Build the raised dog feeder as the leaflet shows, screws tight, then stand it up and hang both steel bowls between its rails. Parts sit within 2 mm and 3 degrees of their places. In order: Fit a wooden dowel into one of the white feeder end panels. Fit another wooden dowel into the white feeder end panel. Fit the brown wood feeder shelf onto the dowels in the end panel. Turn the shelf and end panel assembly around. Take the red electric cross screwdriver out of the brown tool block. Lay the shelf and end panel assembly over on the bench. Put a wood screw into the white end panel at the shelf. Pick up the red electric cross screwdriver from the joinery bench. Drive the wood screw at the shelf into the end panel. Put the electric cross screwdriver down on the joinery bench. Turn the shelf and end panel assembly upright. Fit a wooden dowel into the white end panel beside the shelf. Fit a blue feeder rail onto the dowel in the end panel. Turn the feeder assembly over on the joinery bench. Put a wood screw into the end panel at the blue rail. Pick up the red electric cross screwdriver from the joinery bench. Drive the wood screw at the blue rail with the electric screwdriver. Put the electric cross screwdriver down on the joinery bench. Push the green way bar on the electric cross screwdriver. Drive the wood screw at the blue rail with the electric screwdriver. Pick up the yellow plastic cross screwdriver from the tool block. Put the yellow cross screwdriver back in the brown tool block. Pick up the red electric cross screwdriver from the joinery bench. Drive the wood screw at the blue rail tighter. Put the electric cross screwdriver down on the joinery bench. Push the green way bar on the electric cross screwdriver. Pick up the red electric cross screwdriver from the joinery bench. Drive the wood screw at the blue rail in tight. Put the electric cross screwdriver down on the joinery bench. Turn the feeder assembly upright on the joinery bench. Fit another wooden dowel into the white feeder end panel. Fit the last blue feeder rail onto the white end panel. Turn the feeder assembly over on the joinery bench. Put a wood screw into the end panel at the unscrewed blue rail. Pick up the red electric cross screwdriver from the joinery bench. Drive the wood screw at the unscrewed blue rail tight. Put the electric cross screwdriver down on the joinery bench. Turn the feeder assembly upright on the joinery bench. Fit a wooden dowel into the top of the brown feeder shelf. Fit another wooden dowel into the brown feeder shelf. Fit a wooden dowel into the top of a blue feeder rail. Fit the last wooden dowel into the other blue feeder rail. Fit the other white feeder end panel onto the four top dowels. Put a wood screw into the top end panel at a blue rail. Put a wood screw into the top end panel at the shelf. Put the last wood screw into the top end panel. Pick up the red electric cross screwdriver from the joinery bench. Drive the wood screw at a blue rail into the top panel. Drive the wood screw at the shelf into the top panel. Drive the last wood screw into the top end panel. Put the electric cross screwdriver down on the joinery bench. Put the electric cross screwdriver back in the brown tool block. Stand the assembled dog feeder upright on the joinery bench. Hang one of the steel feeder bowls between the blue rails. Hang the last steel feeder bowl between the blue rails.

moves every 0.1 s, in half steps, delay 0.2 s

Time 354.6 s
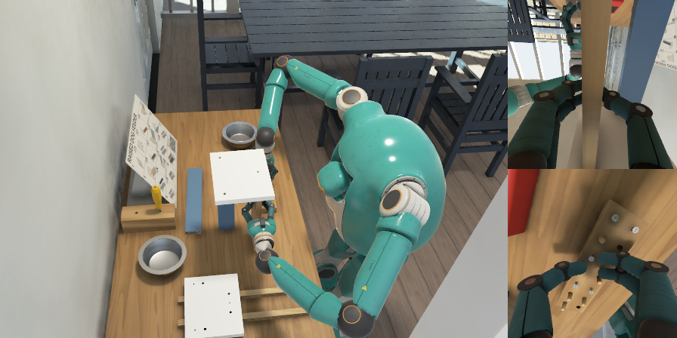C543 R518809565500600500581500559014t500484630i512515631m488515631e537713627 L510763495488500599401500488011t500514645i512486646m488486646e569748386

R500508500
R500506500
hold
hold
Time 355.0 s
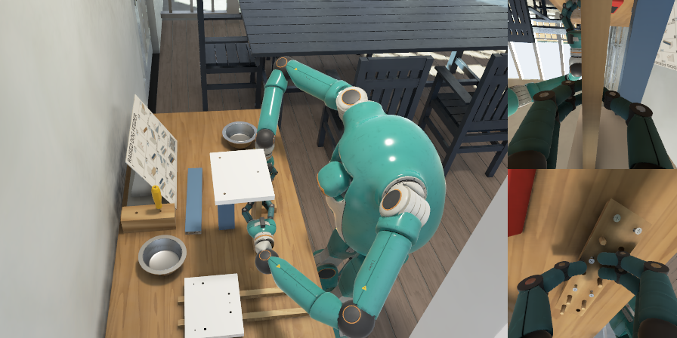C543 R517811565500600500581500559014t500484630i512515631m488515631e536714627 L510763495488500599401500488011t500514645i512486646m488486646e569748386

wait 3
R500502500
R500504500
R500506500
hold
R501504502
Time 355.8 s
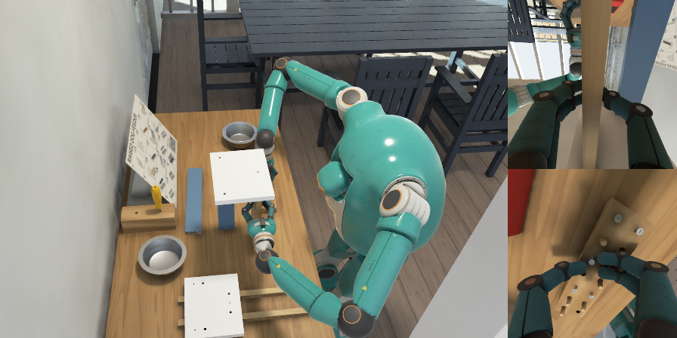C543 R517812565500600500581500559014t500484630i512515631m488515631e536715627 L510763495488500599401500488011t500514645i512486646m488486646e569748386

R501504502
hold
R500502500
hold
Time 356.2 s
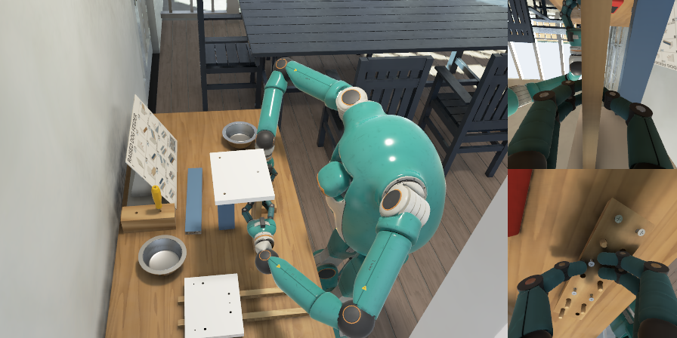C543 R517813565500600500581500559014t500484630i512515631m488515631e536715627 L510763495488500599401500488011t500514645i512486646m488486646e569748386

hold
Rt500506500i500495500m500495500
hold
Ri500495500m500495500
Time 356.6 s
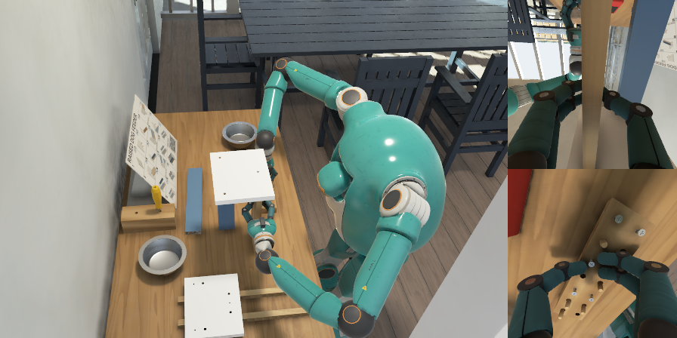C543 R517813565500600500581500559014t500484629i512515631m488515631e536716627 L510763495488500599401500488011t500514645i512486646m488486646e569748386

Rt500504500i500495500m500495500
Rt500503500i500495500m500495500
Rt500498500i500501500m500495500
Rt500500499i500499499m500500499
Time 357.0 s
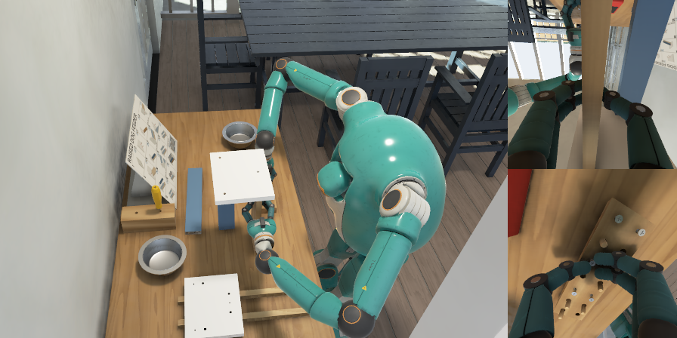C543 R517813565500600500581500559002t500490629i512510631m488509630e536716627 L510763495488500599401500488011t500514645i512486646m488486646e569749386

Rt500501499i500498499m500500499
Rt500502499
Rt500502499
Rt500502499
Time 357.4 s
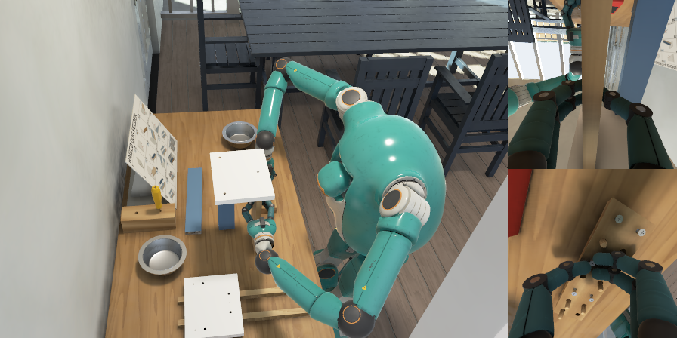C543 R517813565500600500581500559001t500490629i512509630m488506630e536716627 L510763495488500599401500488011t500514645i512486646m488486646e569749386

hold
hold
hold
hold
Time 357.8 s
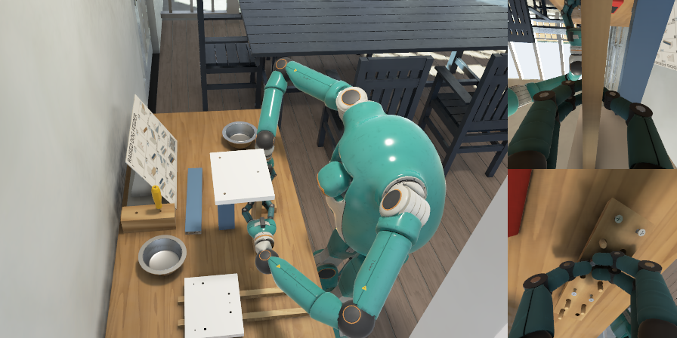C543 R517813565500600500581500559000t500490629i512509630m488506630e536716627 L510763495488500599401500488011t500514645i512486646m488486646e569748386

hold
R500500500
R500498500
hold
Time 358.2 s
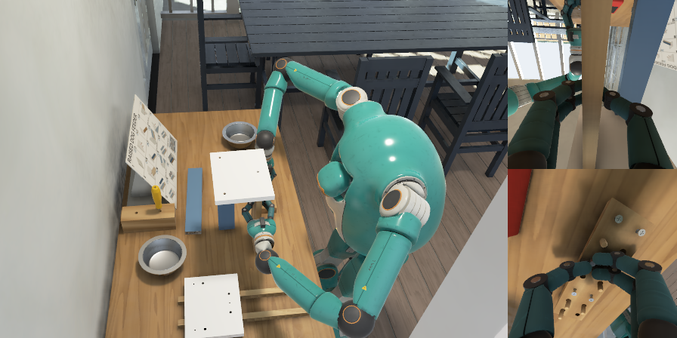C543 R517813565500600500581500559000t500490629i512509630m488506630e536716627 L510763495488500599401500488011t500514645i512486646m488486646e569748386

R500496500
Rt500501500
hold
hold
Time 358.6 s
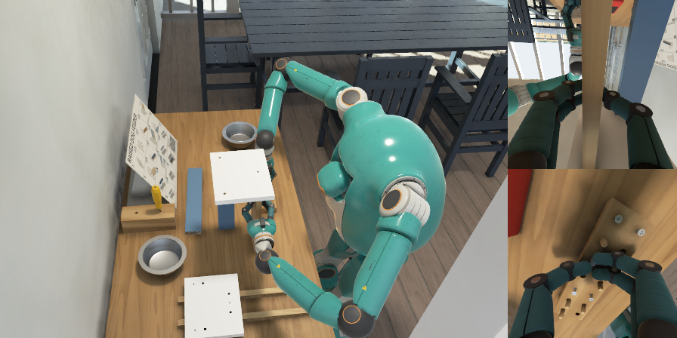C543 R517812565500600500581500559000t500490629i512509631m488506630e536715627 L510763495488500599401500488011t500514645i512486646m488486646e569748386

Ri500497499
hold
hold
hold
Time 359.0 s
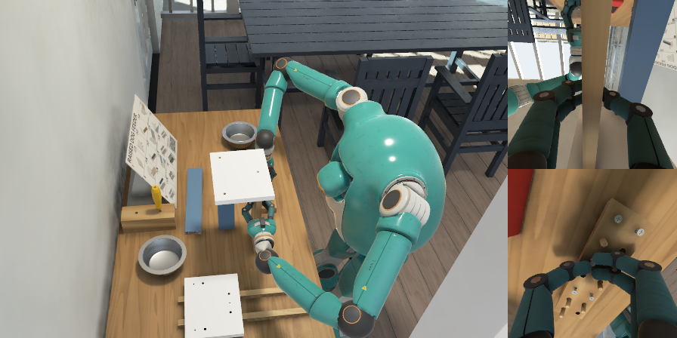C543 R517812565500600500581500559000t500490629i512509631m488506630e536715627 L510763495488500599401500488011t500514645i512486646m488486646e569748386

hold
hold
hold
R502498499
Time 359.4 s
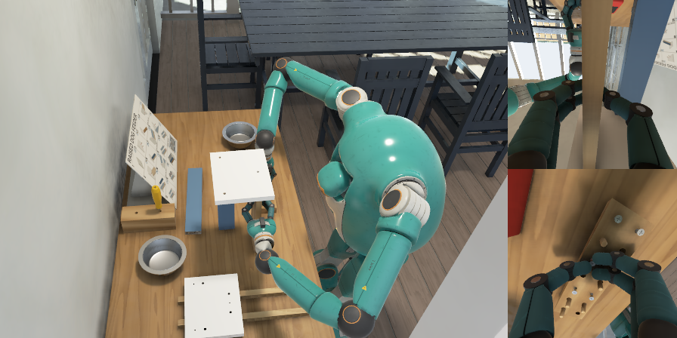C543 R517812565500600500581500559000t500490629i512508631m488506630e536715627 L510763495488500599401500488011t500514645i512486646m488486646e569748386

R502494499
R500490500
R500488500
R500490500
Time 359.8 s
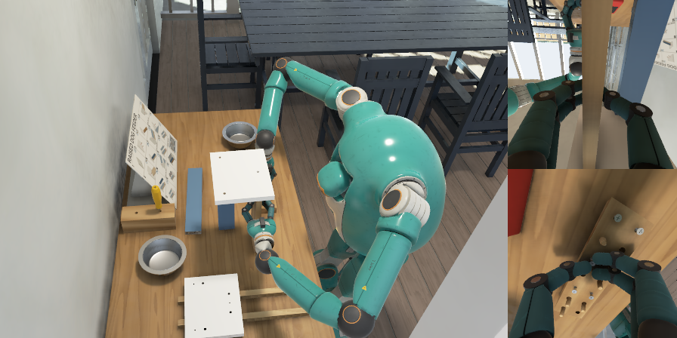C543 R518812565500600500581500559000t500490629i512508631m488506630e536715627 L510763495488500599401500488011t500514645i512486646m488486646e569748386

R500494500
hold
hold
hold
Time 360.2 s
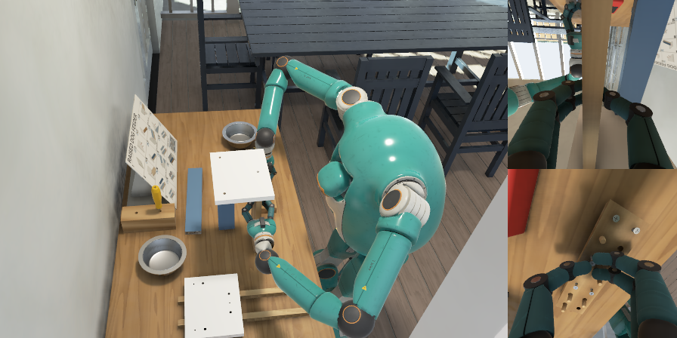C543 R517810565500600500581500559000t500490629i512508631m488506630e537714627 L510763495488500599401500488011t500514645i512486646m488486646e569748386

hold
hold
hold
hold
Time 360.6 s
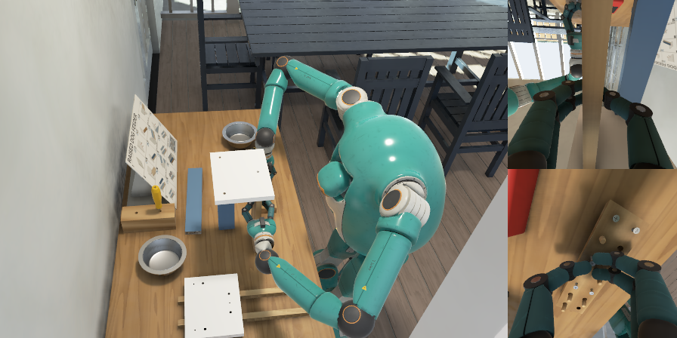C543 R517810565500600500581500559000t500490629i512508631m488506630e537714627 L510763495488500599401500488011t500514645i512486646m488486646e569749386

R500496500
R500490500
R500482500
R502476499
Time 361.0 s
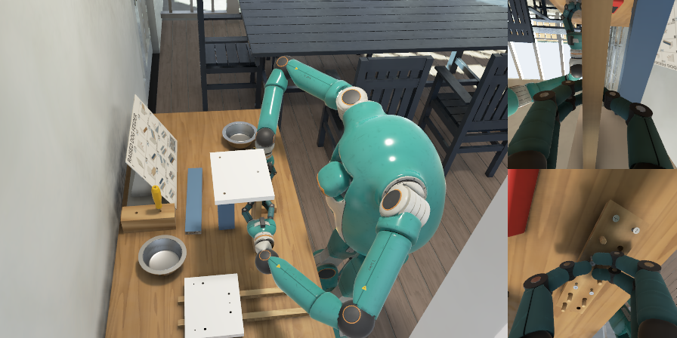C543 R517809565500600500581500559000t500490629i512508631m488506630e537714627 L510763495488500599401500488011t500514645i512486646m488486646e569749386

R500472500
R500466500
R496454498502502499500
R491444494502506499500e502466499
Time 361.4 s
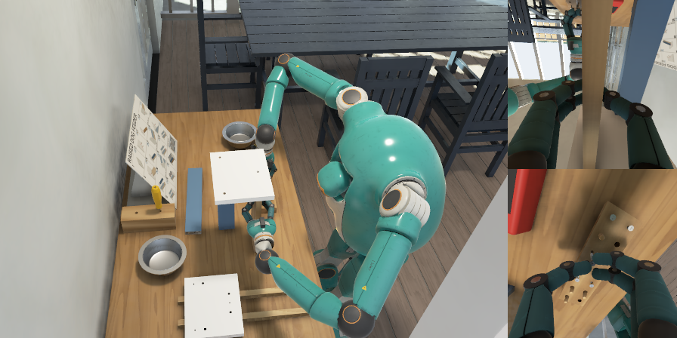C543 R517805565500600500581500559000t500490629i512508631m488506630e538711628 L510763495488500599401500488011t500514645i512486646m488486646e569749386

R475432483500512500500e496462491
R464424474500518500500
R452420468500522500500
R450422465500526500500
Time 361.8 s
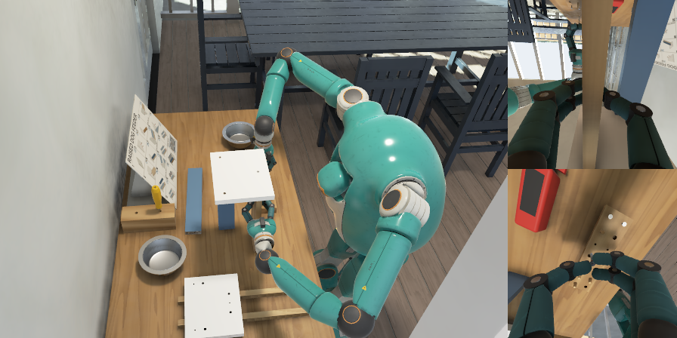C543 R515793563500600500583500555000t500490629i512508631m488506630e538705628 L510763495488500599401500488011t500514645i512486646m488486646e569749386

R447418465500526500500
R447416465500526500500
R454418464500528500500e477466462
R458416464500532500500
